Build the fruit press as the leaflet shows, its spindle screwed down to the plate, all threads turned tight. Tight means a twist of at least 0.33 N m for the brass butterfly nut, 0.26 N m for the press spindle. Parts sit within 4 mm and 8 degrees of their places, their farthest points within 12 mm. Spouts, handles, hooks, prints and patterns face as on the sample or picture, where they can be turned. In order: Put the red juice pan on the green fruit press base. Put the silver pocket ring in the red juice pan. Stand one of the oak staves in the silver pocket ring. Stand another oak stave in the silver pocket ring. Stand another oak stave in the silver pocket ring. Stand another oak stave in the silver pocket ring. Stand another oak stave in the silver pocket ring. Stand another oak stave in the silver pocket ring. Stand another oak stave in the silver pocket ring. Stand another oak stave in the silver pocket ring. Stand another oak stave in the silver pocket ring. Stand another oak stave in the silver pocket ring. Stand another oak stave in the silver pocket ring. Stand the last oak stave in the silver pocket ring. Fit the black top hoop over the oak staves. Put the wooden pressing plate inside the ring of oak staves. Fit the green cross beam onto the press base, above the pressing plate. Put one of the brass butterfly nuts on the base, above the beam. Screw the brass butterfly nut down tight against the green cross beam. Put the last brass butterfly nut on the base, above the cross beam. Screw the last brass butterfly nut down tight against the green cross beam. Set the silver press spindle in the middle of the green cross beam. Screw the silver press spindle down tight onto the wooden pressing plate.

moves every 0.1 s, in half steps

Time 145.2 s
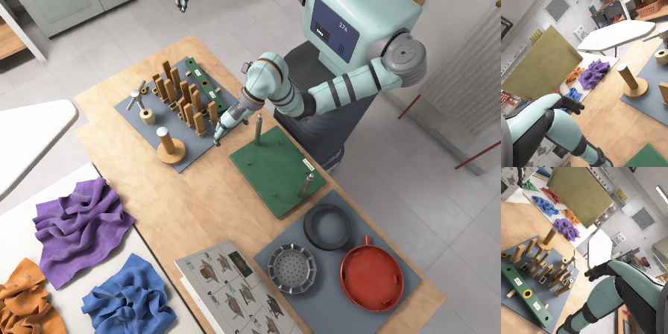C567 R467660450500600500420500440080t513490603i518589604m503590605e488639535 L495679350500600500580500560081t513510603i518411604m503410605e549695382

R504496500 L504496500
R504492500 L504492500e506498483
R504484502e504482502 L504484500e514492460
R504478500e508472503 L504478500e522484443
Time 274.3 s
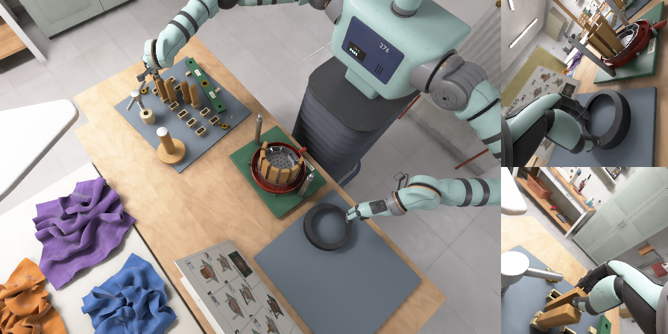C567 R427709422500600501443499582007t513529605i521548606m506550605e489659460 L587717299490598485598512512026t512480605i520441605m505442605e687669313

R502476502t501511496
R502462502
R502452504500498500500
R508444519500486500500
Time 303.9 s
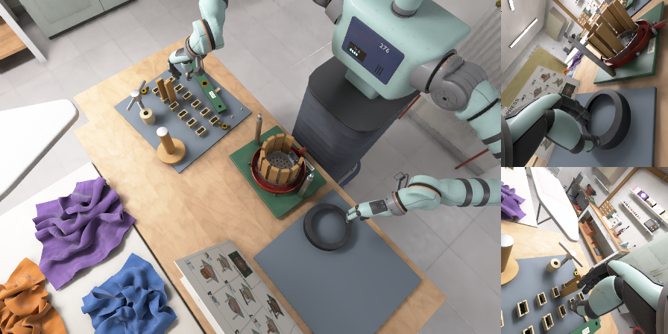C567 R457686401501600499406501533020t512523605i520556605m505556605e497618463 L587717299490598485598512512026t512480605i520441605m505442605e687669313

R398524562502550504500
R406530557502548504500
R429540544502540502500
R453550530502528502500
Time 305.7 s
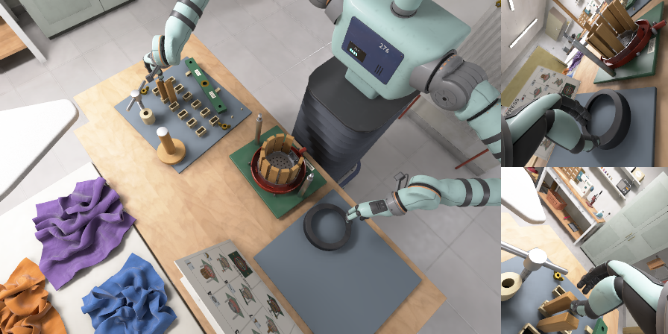C567 R431703416500600500430500572020t512523605i520556605m505556605e492632454 L587717299490598485598512512026t512480605i520441605m505442605e688669313

R498504504498502500500
R497508506
R499512506
R500514504
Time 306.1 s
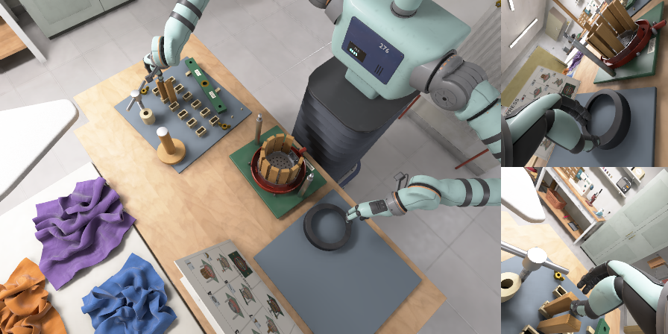C567 R431705417500600500431500572020t512523605i520556605m505556605e492633454 L587717299490598485598512512026t512480605i520441605m505442605e688669313

R500516502
R502516502
R502508502
hold
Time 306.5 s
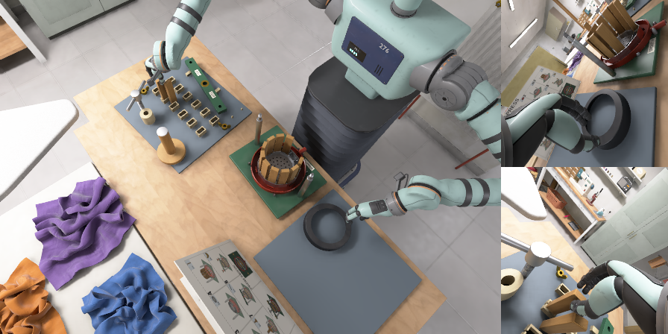C567 R431709417500600500431500572020t512523605i520556605m505556605e491635454 L587717299490598485598512512026t512480605i520441605m505442605e688669313

hold
R504500500t500503500i500498500m500498500
R506502497t500506500i500496500m500496500
R504502500
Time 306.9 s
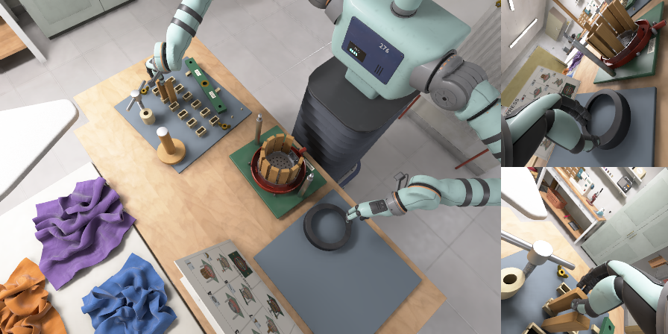C567 R431710416500600500431500572016t512525605i520554605m505554605e491636453 L587717299490598485598512512026t512480605i520441605m505442605e688669313

Rt500505500i500496500m500496500
Rt500505500i500496500m500496500
Rt500505500i500496500m500496500
Rt500502499i501500500m501500500
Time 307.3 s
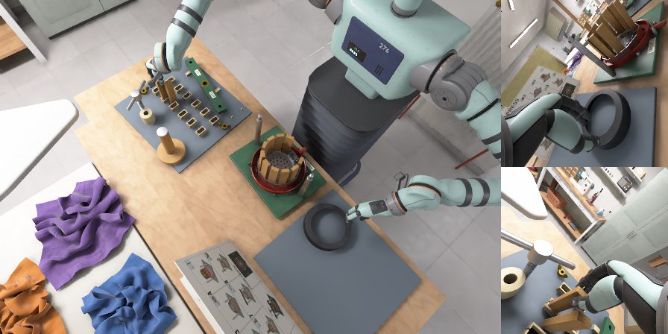C567 R431710416500600500431500572009t512529605i520551606m505551606e491636453 L587717299490598485598512512026t512480605i520441605m505442605e688669313

Rt501506498i500498499m500499499
R502498502t501510496i499497498m500497498
Rt501512496i499495498m499495498
Rt501510496
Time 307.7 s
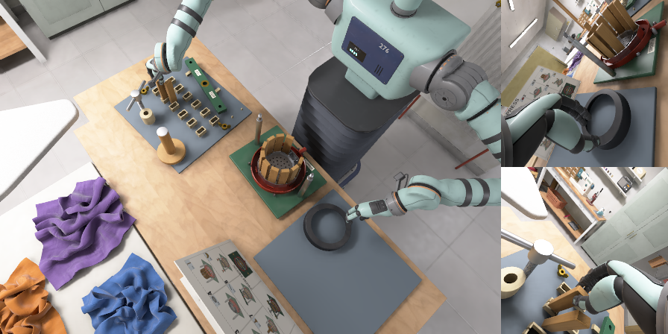C567 R431710416500600500431500572007t513531604i520551605m505551605e491636453 L587717299490598485598512512026t512480605i520441605m505442605e688669313

Rt501510497i499494499m500494498
R502494502
R502486502
R500476502
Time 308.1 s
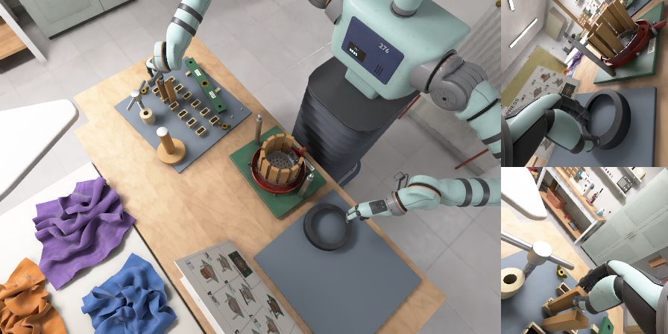C567 R431708416500600500431500572007t513530605i520550605m506551605e491635453 L587717299490598485598512512026t512480605i520441605m505442605e688669313

R500464502
R503452506500498500500
R502446520500486500500
R504448538500472500500e509464561
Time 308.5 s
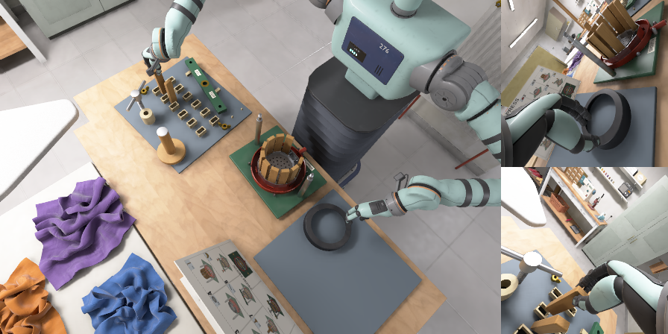C567 R431700418500600500427500569007t513530605i520550605m506551605e492630458 L587717299490598485599512512026t512480605i520441605m505442605e687669313

R519458556500456500500
R537468562500446498500
R565478539500444498500
R586486510500442500500
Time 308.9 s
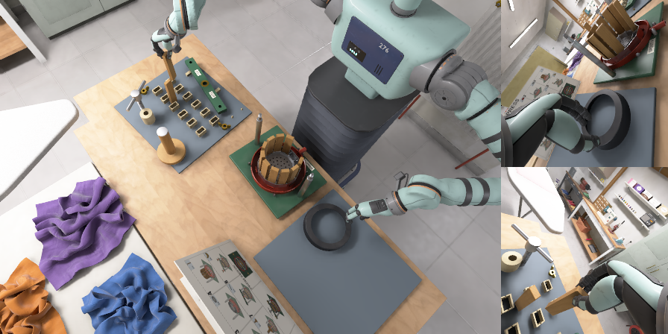C567 R440693428500600500407500537007t513530605i520550605m506551605e497624482 L587717300490598485598512512026t512480605i520441605m505442605e688669313

R591490484500442500500
R589492468500440498500
R586494462500440498500
R582494460500440498500
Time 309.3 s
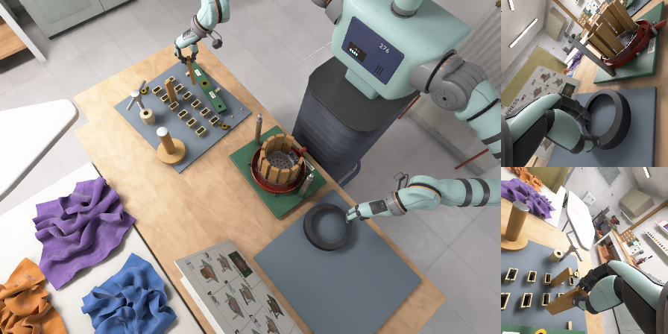C567 R461691421499600500401499487007t513530605i520550605m506551605e502625494 L587717299490598485598512512026t512480605i520441605m505442605e687669313

R578496461500440498500
R576496461500440498500
R576496459500440498500e504494504
R576496459500440498500
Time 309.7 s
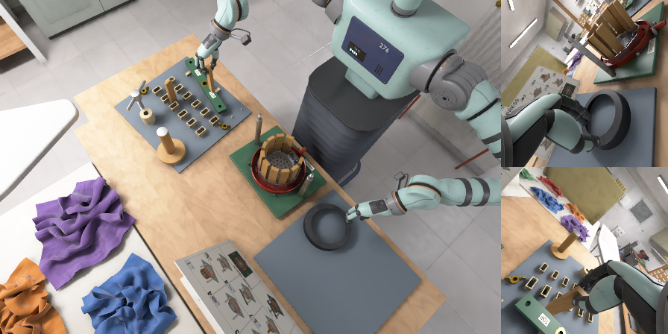C567 R478691412499600500417499444007t513530605i520550605m506551605e504625497 L587717300490598485599512512026t512480605i520441605m505442605e687669313

R574494459500440498500
R574496459500440498500
R574496459500440498500
R572496462500440498500
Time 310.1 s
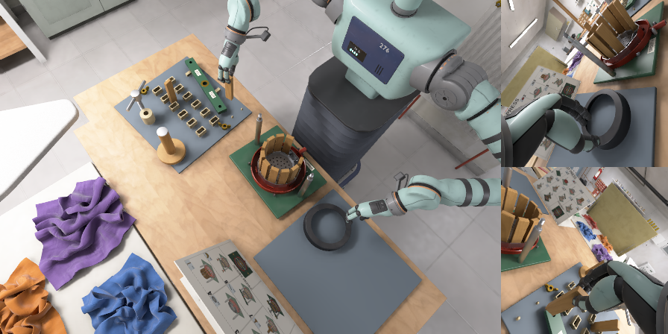C567 R494690403499600500451500413007t513530605i520550605m506551605e503624496 L587717299490598485598512512026t512480605i520441605m505442605e687669313

R574496461500440498500
R574496459500440498500
R572496460500440498500
R572496460500440498500e484488449
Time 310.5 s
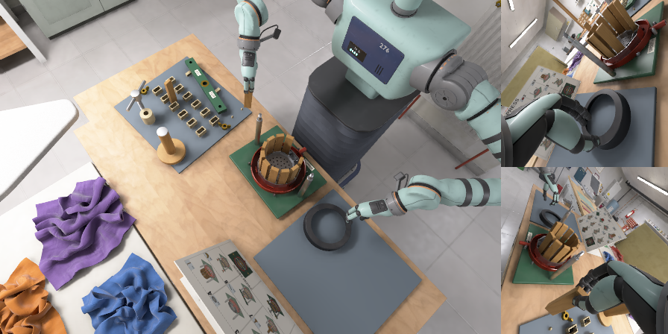C567 R509689395499600500494500400007t513530605i520550605m506551605e500623489 L587717299490598485598512512026t512480605i520441605m505442605e687669313

R574496459500440498500
R574496459500440498500
R574496457500440498500
R574496457500440498500
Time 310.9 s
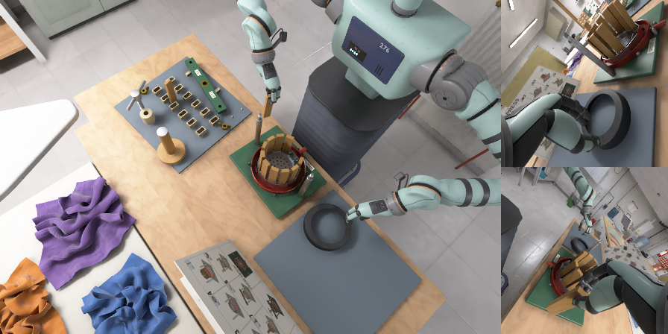C567 R523689387499600500534500406007t513530605i520550605m506551605e496622475 L587717299490598485598512512026t512480605i520441605m505442605e687669313

R576496457500440498500
R576496457500440498500
R575496455498440498500
R573496451498442498500e500530399
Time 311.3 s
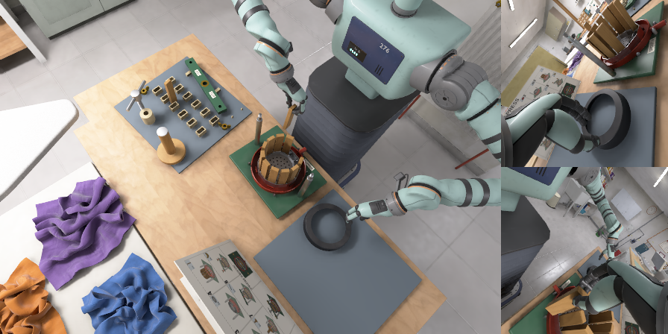C567 R540688376500600500572500431007t513530605i520550605m506551605e493627456 L587717299490598485598512512026t512480605i520441605m505442605e687669313

R564496444500442500500e510530392
R555498437500440500500e519534389
R534502430498440500500
R513506424498442500500e534560395
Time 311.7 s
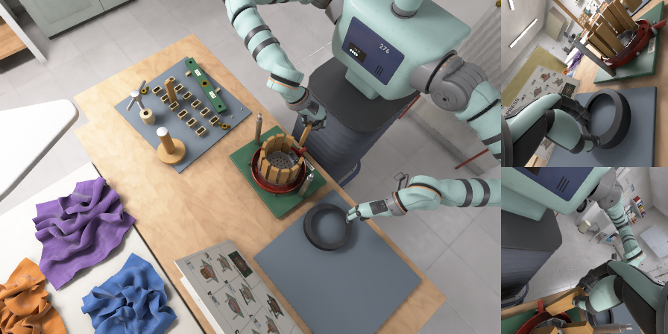C567 R552689359500600500597501476007t513530605i520550605m506551605e498634431 L587717299490598485598512512026t512480605i520441605m505442605e687669313

R498514430498446500500e539572405
R489524443498454500500e541574421
R490530465498470500500e532562448
R494532485498484502500e519548474
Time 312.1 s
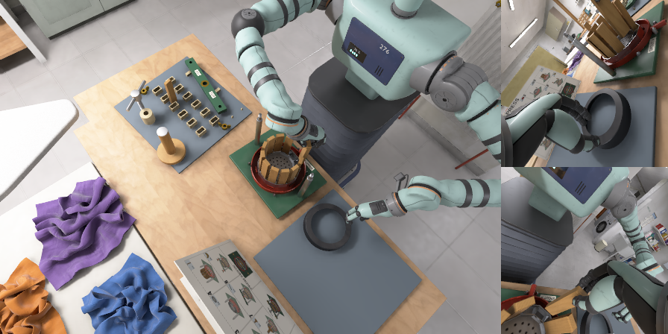C567 R550695348501600500600499506007t513530605i520550605m506550605e506649414 L587717299490598485598512512026t512480605i520441605m505442605e687669313

R498520498498494502500e509528489
hold
hold
Rt502511497
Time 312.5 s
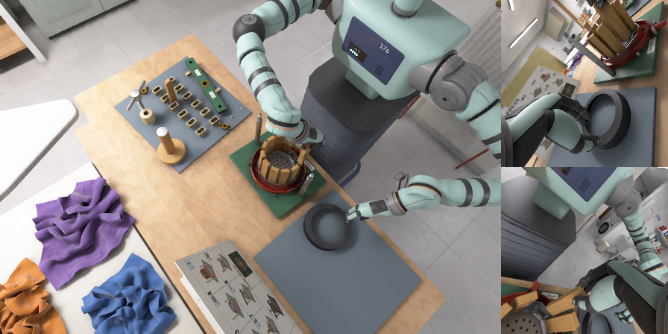C567 R550697348500600500600500508007t513530605i520550605m506551605e507653413 L587717299490598485598512512026t512480605i520441605m505442605e687669313

hold
hold
hold
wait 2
R498498504
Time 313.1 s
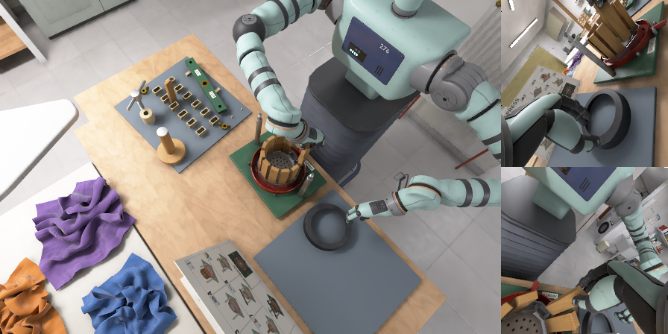C567 R550697348500600500600500507007t513531605i520551606m506550605e506653413 L587717299490598485598512512026t512480605i520441605m505442605e687669313

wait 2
R500496504
hold
R498496504500498500500
R493500505502496498500
